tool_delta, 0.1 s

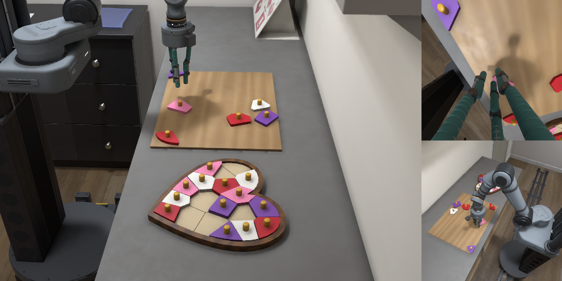R -109 746 1466, 0 100 -1, 96 0 27, 27. Base. Camera 1622, 0 56 83, 100 0 0

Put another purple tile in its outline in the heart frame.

R565508501500501472500
